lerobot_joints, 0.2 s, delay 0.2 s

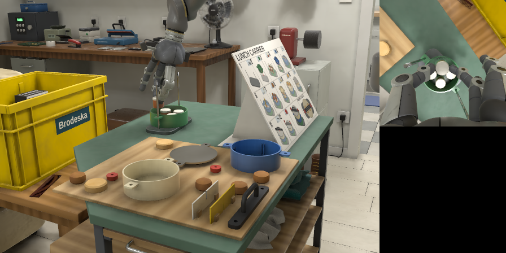R joints 8 59 -2 67 8 53 3, 807 -52 111, 22 20 -95, 76 -65 4, 31, tips 0 -30 176, 30 94 176, 0 25 178, -30 95 176. Torso joints 759. Base. Camera 59 1044 415, 48 -83 -30, -87 -50 -2
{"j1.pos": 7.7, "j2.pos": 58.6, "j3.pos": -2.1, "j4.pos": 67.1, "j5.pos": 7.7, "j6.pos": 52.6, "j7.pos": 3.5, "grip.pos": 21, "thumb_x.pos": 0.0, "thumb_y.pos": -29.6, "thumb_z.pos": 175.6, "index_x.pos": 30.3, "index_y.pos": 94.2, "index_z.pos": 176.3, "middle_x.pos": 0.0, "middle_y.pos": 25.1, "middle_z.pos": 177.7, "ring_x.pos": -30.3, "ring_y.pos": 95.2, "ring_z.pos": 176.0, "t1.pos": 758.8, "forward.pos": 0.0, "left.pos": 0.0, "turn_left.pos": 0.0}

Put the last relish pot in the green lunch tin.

{"j1.pos": 7.8, "j2.pos": 59.8, "j3.pos": -1.9, "j4.pos": 66.8, "j5.pos": 8.1, "j6.pos": 51.4, "j7.pos": 3.5, "grip.pos": 11, "thumb_x.pos": 0.0, "thumb_y.pos": -24.6, "thumb_z.pos": 174.2, "index_x.pos": 30.3, "index_y.pos": 94.9, "index_z.pos": 176.2, "middle_x.pos": 0.0, "middle_y.pos": 17.0, "middle_z.pos": 175.2, "ring_x.pos": -30.3, "ring_y.pos": 95.2, "ring_z.pos": 176.0, "t1.pos": 758.7, "forward.pos": 0.0, "left.pos": 0.0, "turn_left.pos": 0.0}
